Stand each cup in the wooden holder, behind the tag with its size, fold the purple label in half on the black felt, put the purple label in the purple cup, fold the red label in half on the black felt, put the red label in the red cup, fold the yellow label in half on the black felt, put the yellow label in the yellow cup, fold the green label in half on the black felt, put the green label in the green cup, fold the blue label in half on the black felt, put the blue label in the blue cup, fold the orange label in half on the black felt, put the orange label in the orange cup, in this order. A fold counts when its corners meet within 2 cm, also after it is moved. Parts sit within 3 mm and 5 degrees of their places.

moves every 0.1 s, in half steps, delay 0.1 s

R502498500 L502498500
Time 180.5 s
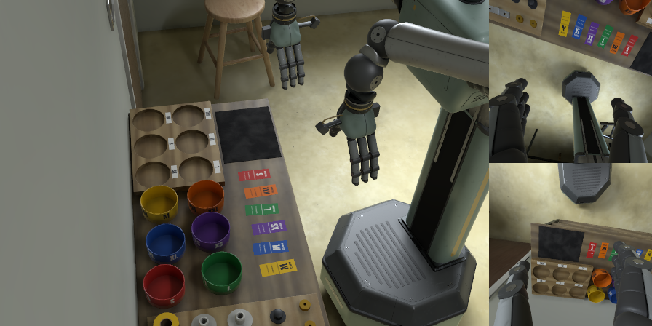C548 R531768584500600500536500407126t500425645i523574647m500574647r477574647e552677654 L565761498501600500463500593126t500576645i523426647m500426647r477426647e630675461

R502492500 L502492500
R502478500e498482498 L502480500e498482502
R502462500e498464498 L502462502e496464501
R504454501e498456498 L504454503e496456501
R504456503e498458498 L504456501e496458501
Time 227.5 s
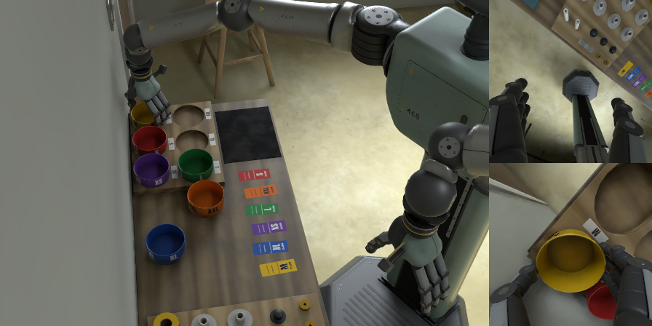C548 R434827601500600500584500446092t500445645i523551647m500555646r477550647e504728587 L578748411501600501435500576126t500576645i523426647m500426647r477426647e652662397

hold
Rt500510500
Rt500505500i500498500m500496500r500498500
Rt500500501i500501500m500501500r500501500
Rt500499500
Ri500501500m500501500r500501500
Rt500499500i500501500m500501500r500501500
Rt500499500i500502500m500502500r500502500
Rt500495500i500506500m500505500r500506500
Rt500495500i500507500r500508500
Ri500506500m500502500
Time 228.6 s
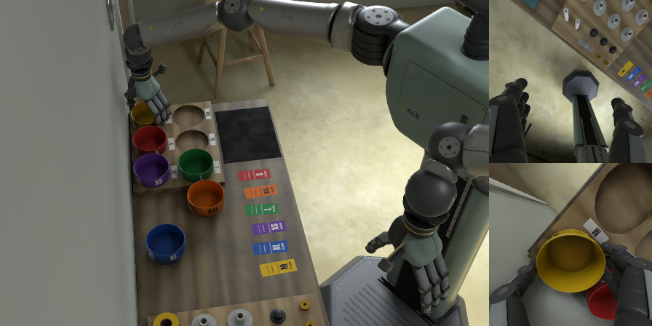C548 R434827601500600500584500446101t500441645i523555647m500559646r477555647e504728587 L578748411501600501435500576126t500576645i523426647m500426647r477426647e652662397

Rt500498500
hold
hold
R504486501r500501500
R504472501
R504460501
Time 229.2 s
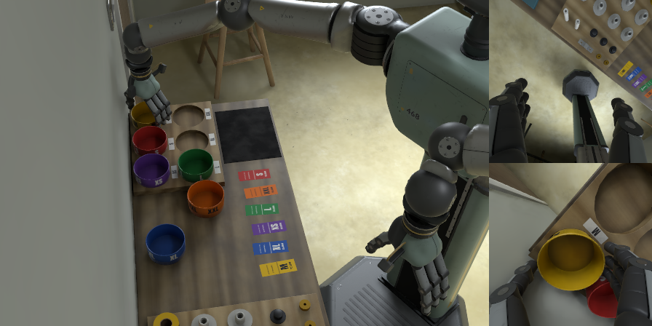C548 R434826601500600500584500446105t500438645i523560647m500561646r477559647e504727587 L578748411501600501435500576126t500576645i523426647m500426647r477426647e652662397

R504450499
R508444487t500501500
R511442467
R515456437
R521480410
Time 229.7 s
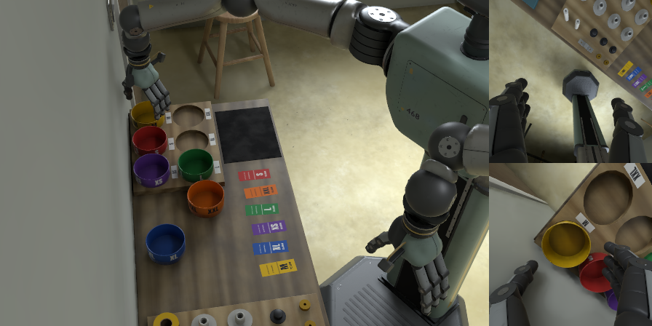C548 R435812594500600500584500446104t500438645i523560647m500560646r477560647e506719593 L578748411501600501435500576126t500576645i523426647m500426647r477426647e652662397

R523496394
R523500392
R523502390
R525500392
R525500392e482492469
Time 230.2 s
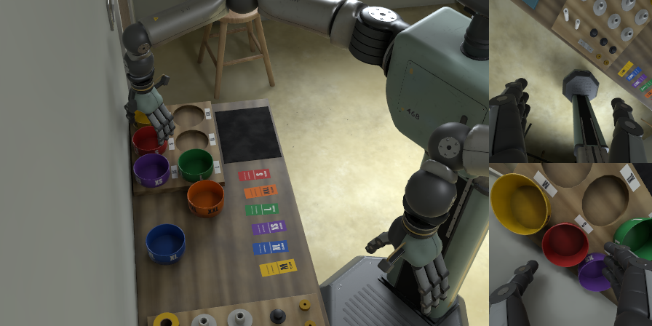C548 R441812565500600500584500446104t500438645i523560647m500560646r477560647e506718592 L578749411501600501435500576126t500576645i523426647m500426647r477426647e652662397

R525500394e479492461
R523500392e479498451
R523502392e477498446
R523500394
R523500394
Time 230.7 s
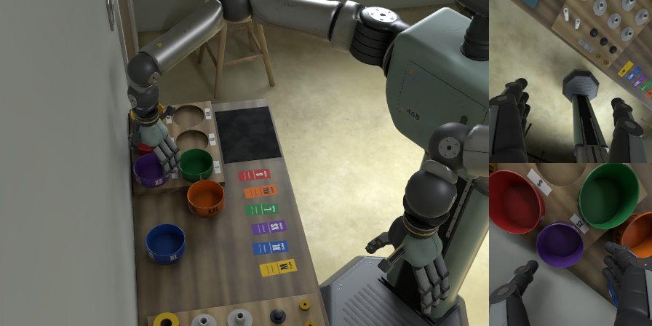C548 R446813536500600500584500446104t500438645i523560647m500560646r477560647e501717580 L578748411501600501435500576126t500576645i523426647m500426647r477426647e652662397

R525502394
R523500392
R523500392
R523500392
R525500394
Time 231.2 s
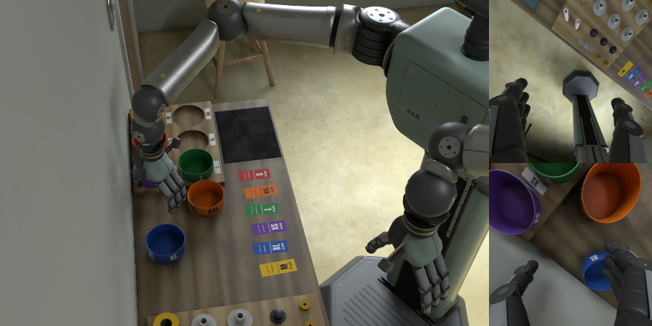C548 R451814509500600500584500446104t500438645i523560647m500560646r477560647e497718565 L578748411501600501435500576126t500576645i523426647m500426647r477426647e652662397

R522500398e496498411
R520500414e499488419
R515498435e503492436
R509498463498500500500e504500460
Re503500480
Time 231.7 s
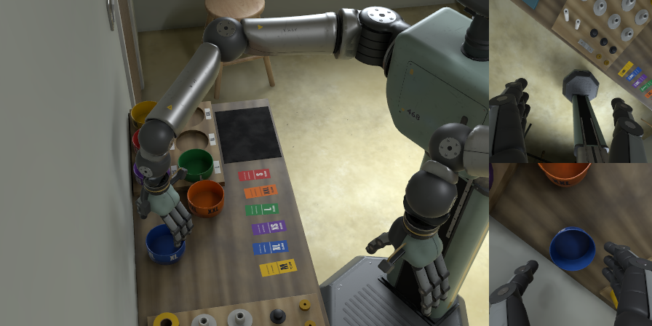C548 R456815486500600500584500446104t500438645i523560647m500560646r477560647e496717543 L579749411501600501435500576126t500576645i523426647m500426647r477426647e652662397

R504498501
hold
hold
hold
hold
R502500502
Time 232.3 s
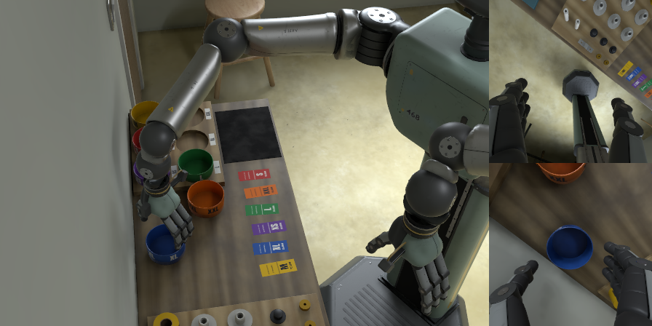C548 R456815486500600499584500446104t500438645i523560647m500560646r477560647e496716543 L578748411500600501435500576126t500576645i523426647m500426647r477426647e652663397

hold
R502498502
hold
hold
R504516501t500497500i500503500m500502501r500503500
R504536501
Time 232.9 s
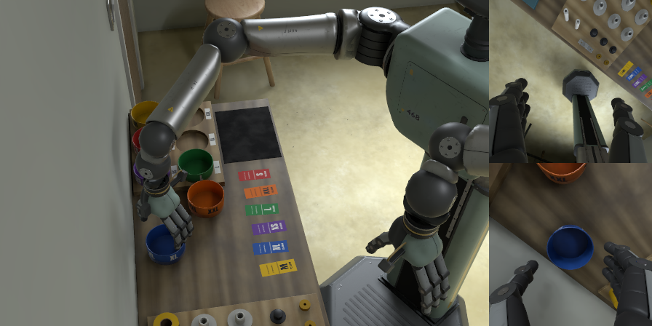C548 R456815486500600499584500446104t500438645i523560647m500561646r477560647e496717543 L578748411500600501435500576126t500576645i523426647m500426647r477426647e652663397

R504548501m500502500
R504546501502500500500
R504542501
R504532501
R502516502
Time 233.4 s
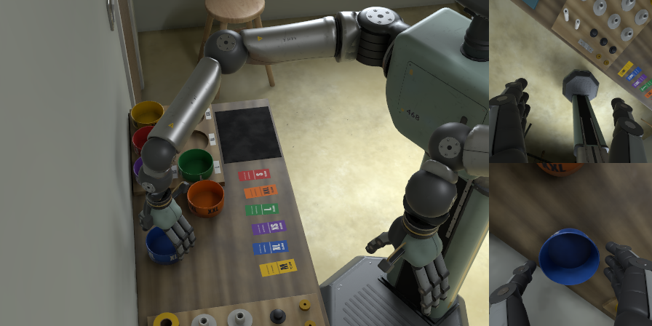C548 R456828486500600501584500446110t500435645i523562647m500563647r477562647e497724540 L578749411500600501435500576126t500576645i523426647m500426647r477426647e652663397

R502504502
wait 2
Rt500503500i500499500m500498500
Rt500507500i500496500m500495500r500496500
Rt500510500i500493500m500492500r500493500
R504498501t500511500i500490500m500490500r500490500
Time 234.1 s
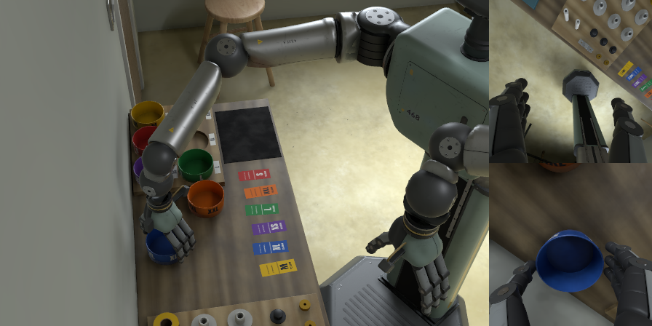C548 R456829486500600500584500446102t500440645i523560647m500560647r477560647e497724540 L578748411500600501435500576126t500576645i523426647m500426647r477426647e652663397

Ri500489500m500489500r500489500
Rt500498500i500490499m500500501r500490499
Rt500498501i500502500m500498501r500502500
Rt500505501i500503500m500496500r500504500
R502494500t500511501i500500501m500494500r500502500
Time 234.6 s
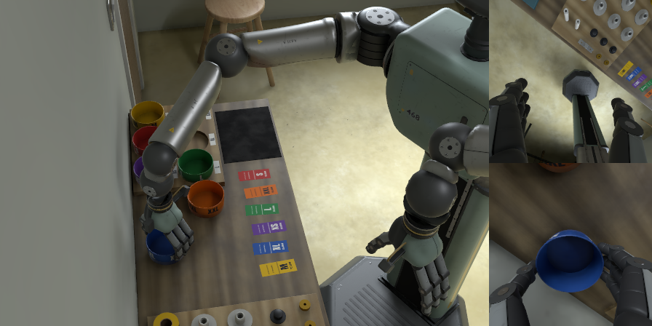C548 R457829486500600500584500446095t500442645i523551647m500555647r477551647e497724540 L578748411500600501435500576126t500576645i523426647m500426647r477426647e652663397

R502472500t500509501r500498500
R502446502t500511500i500494500m500488500r500493500
R503426510i500494500m500487500
R507418523i500494500m500486500
R510438556t500511500m500488500
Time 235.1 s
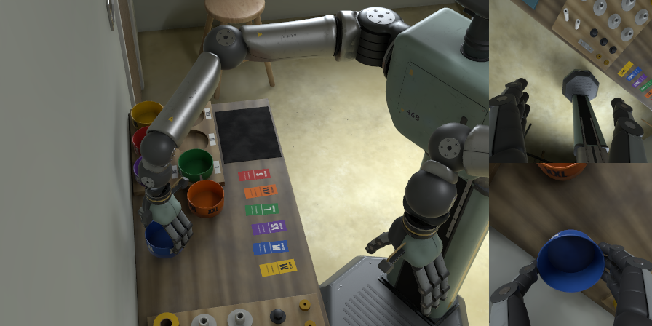C548 R456817487500600500584500446091t500445645i523550647m500554646r477550647e496717545 L578749411501600501435500576126t500576645i523426647m500426647r477426647e652663397

R514468589i500496500
R515490609
R515496611e512492601
R517498609
R517498609
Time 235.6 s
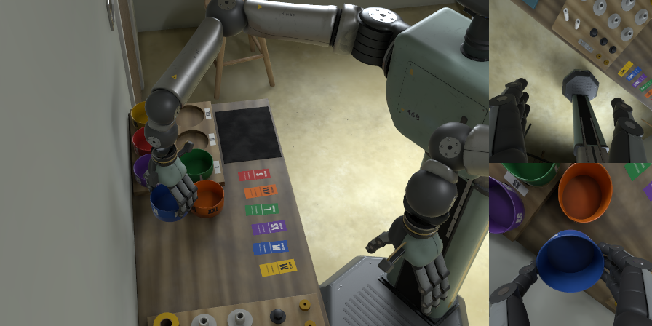C548 R459811509500600500584500446091t500444645i523549647m500554646r477550647e498714567 L578748411500600501435500576126t500576645i523426647m500426647r477426647e652662397

R517500609
R517498609500498500500
R517498609
R517498609500500500500
R517498607
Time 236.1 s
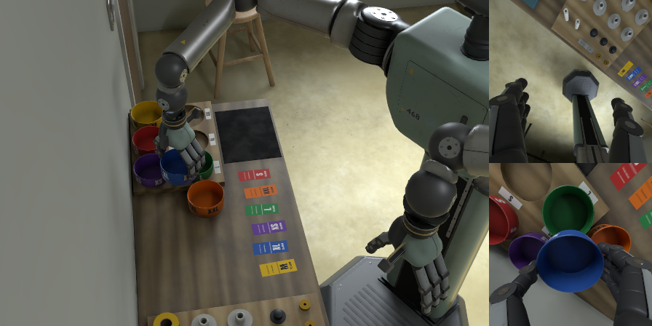C548 R464811542500600500584500446091t500444645i523549647m500554646r477550647e509717598 L578748411500600501435500576126t500576645i523426647m500426647r477426647e652662397

R517498607
R517498607
R516502605
R514518591
R512536570
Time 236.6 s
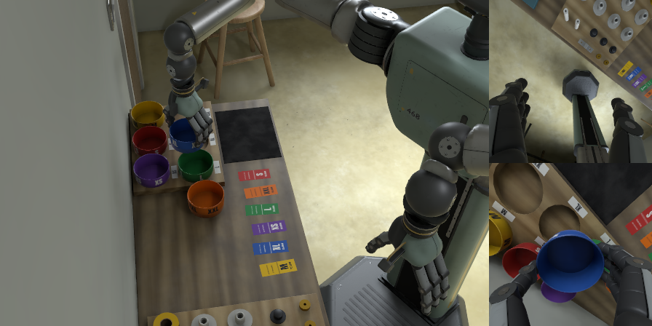C548 R467812569500600499584499446091t500444645i523549647m500554646r477550647e521721613 L578748411500600501435500576126t500576645i523426647m500426647r477426647e652662397

R507544539
R502542512
R502526498
hold
hold
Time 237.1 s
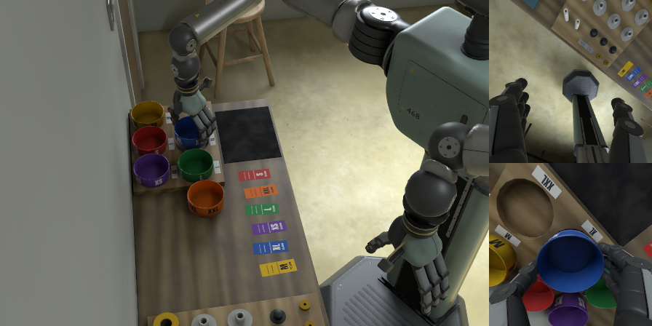C548 R468822578501600500584499446091t500444645i523549647m500554646r477550647e525723616 L578749411501600501435500576126t500576645i523426647m500426647r477426647e652662397

hold
hold
R502498500
R502498498
hold
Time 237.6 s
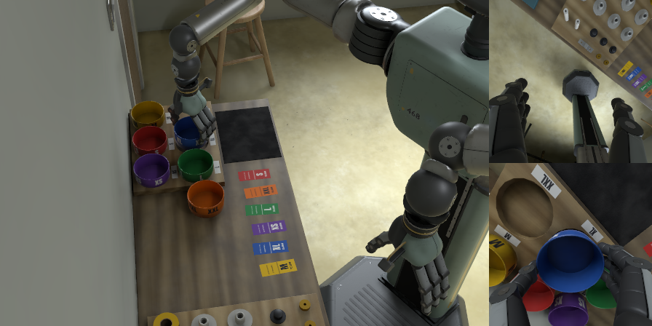C548 R468822579500600500584500446091t500444645i523549647m500554646r477550647e525723617 L578748411500600501435500576126t500576645i523426647m500426647r477426647e652662397

hold
hold
hold
R502500498
R502504498
R502508498
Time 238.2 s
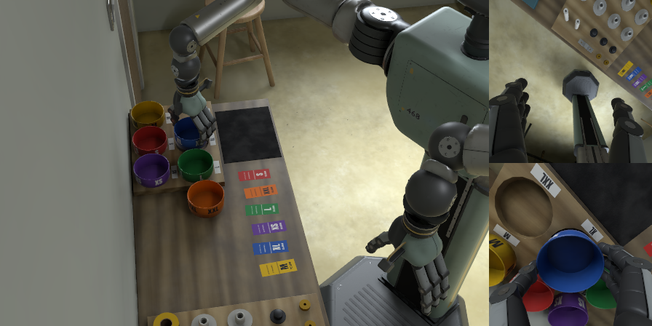C548 R468822578500600500584500446091t500444645i523549647m500554646r477550647e525723616 L578748411501600501435500576126t500576645i523426647m500426647r477426647e652662397

R504508501
R504508501
R504510501
R502510500
R502508500
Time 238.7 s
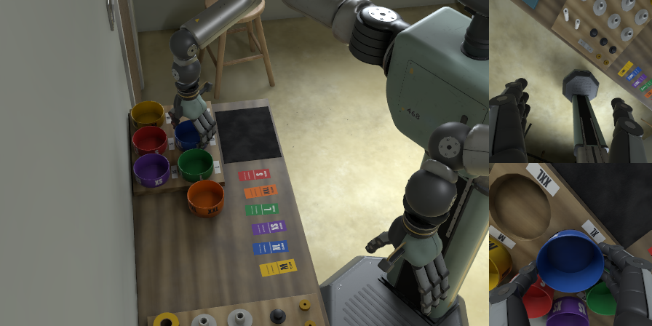C548 R469826578500600500584500446091t500444645i523549647m500554646r477550647e524723616 L578748411500600501435500576126t500576645i523426647m500426647r477426647e652662397

R502508498
R502508498
R502506498
R502496500m500487501r500497500
R502496500
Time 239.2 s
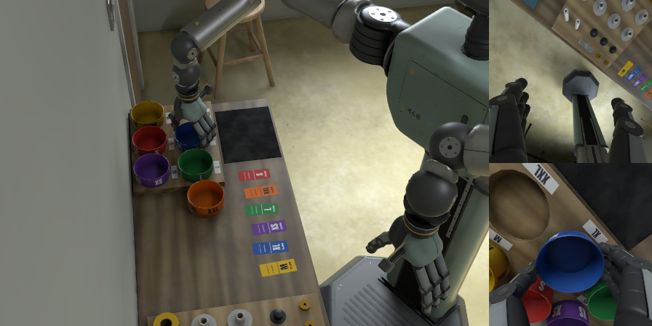C548 R469827578500600500584500446091t500444645i523549647m500553646r477550647e523723615 L578748411500600501435500576126t500576645i523426647m500426647r477426647e652662397

hold
hold
hold
hold
Rt500509501i500497500m500490501r500498500
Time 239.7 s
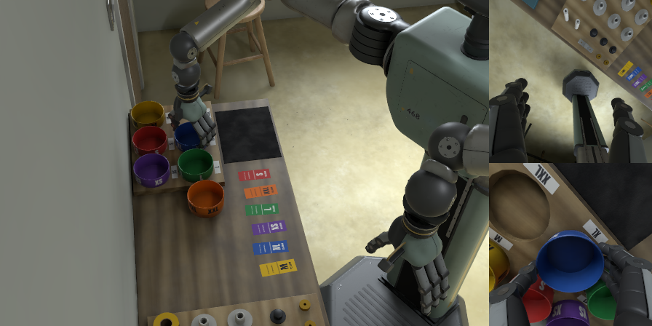C548 R468827578500600500584500446092t500444645i523549647m500554646r477550647e523723615 L578748411500600501435500576126t500576645i523426647m500426647r477426647e652662397

Rt500504500i500499500m500496500r500499500
Rt500499500i500501500m500501500r500501500
hold
Rt500499500i500501500m500501500r500501500
Ri500501500r500501500
Rt500497500i500503500m500503500r500503500
Rt500494500i500508500m500506500r500508500
Ri500509500r500508500
Rt500497500m500503500
Rt500499500m500500501
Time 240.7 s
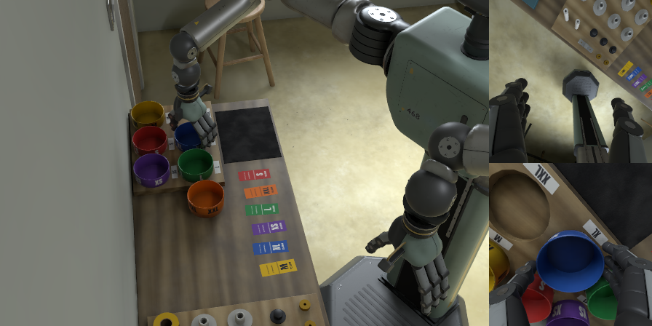C548 R468827578500600500584500446105t500438645i523560647m500561647r477559647e523723615 L578748411501600501435500576126t500576645i523426647m500426647r477426647e652662397

Rt500501500m500499500
R504496501
R504484501
R502468500
R504456501
R504450499
R507448481
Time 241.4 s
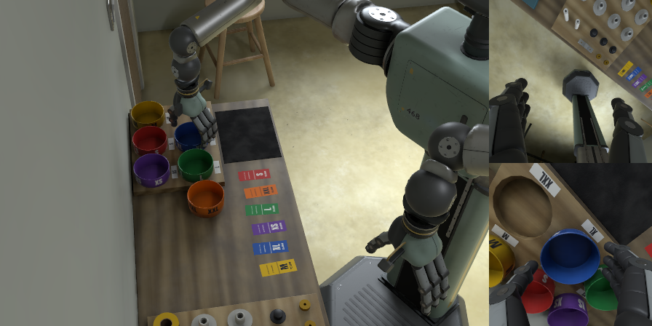C548 R468822578500600500584500446103t500438645i523560647m500560647r477559647e525723617 L578748411501600501435500576126t500576645i523426647m500426647r477426647e652662397

R512450459
R518468430
R523492406
R527504395
R527506395
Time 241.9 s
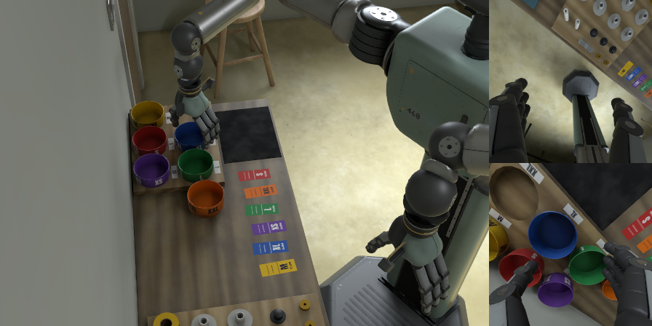C548 R472813564500600500584500446103t500438645i523560647m500560647r477559647e521722613 L578748411501600501435500576126t500576645i523426647m500426647r477426647e652662397

R526506397
R526504399e454488439
R526504399e453486431
R523504404e455488431
R521504420
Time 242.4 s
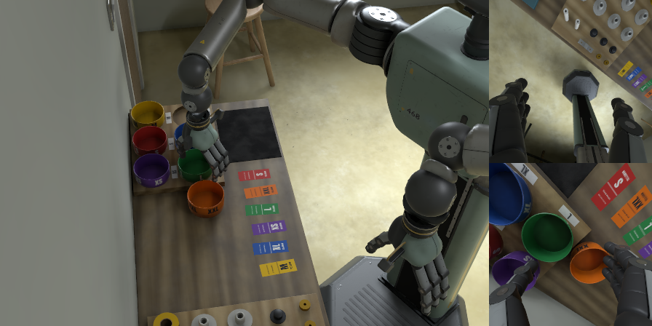C548 R479815534500600500584500446103t500438645i523560647m500560647r477559647e507718594 L578748411501600501435500576126t500576645i523426647m500426647r477426647e652662397

R516502444
R510500471
hold
hold
hold
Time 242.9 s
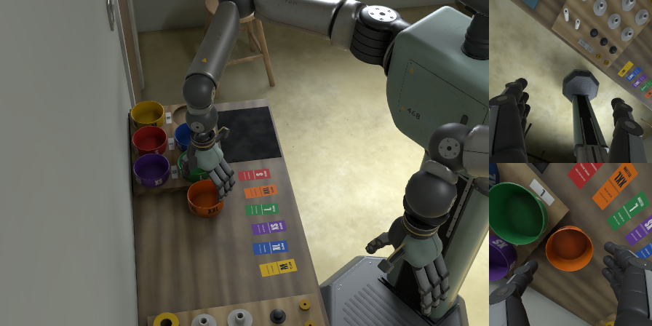C548 R481816523500600500584500446103t500438645i523560647m500560647r477559647e504718588 L578749411501600501435500576126t500576645i523426647m500426647r477426647e652662396

R500516500t500499500i500501500m500502500r500502500
R500534498500502500500t500497500i500503500m500503500r500504500
R500544498
R500544498
R502540500
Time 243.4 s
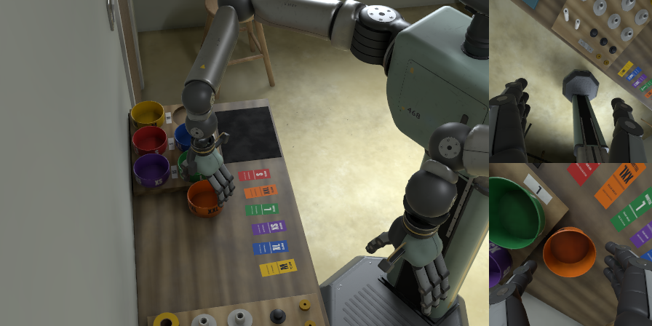C548 R481822523500600500584500445108t500436645i523562647m500562647r477562647e503720586 L578748411500600501435500576126t500576645i523426647m500426647r477426647e652662396

R504532501
R504516501
hold
hold
R502498500t500504501i500500499m500498500r500499500
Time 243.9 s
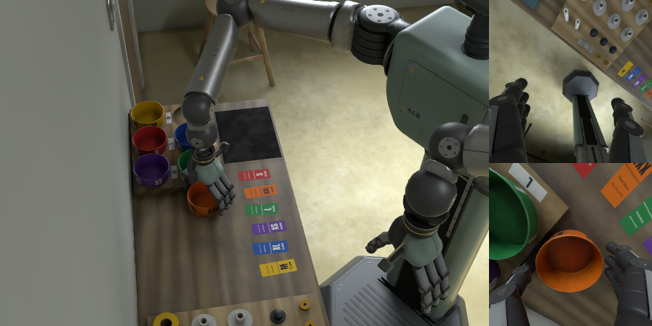C548 R481829523500600500584500446109t500436645i523562647m500562647r477563647e502723584 L578748411500600501435500576126t500576645i523426647m500426647r477426647e652662396

Rt500508501i500496500m500495500r500496500
Rt500510500i500493500m500492500r500492500
Rt500510500i500490500m500490500r500490500
Ri500489500m500489500r500489500
Rt500495500i500501500m500499500r500501500
Rt500499501i500502500m500498501r500502500
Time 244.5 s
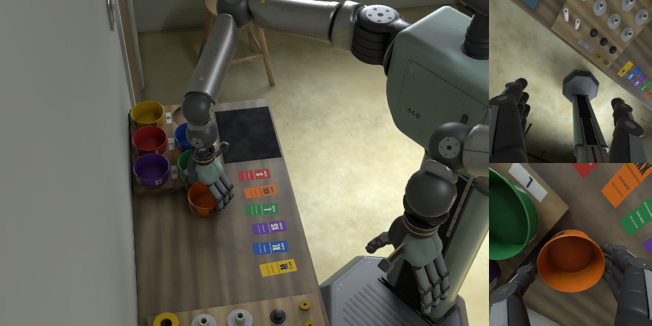C548 R481829523500600500584500446093t500444645i523552647m500555646r477552647e502723585 L578748411500600501435500576126t500576645i523426647m500426647r477426647e652662396

Rt500506501i500500501m500496501r500500501
R502494500t500510501i500496500m500494500r500496500
R502476500m500494500
R502452500t500510500i500494500m500489500r500494500
R503430505t500510500m500487501r500494500e508472515
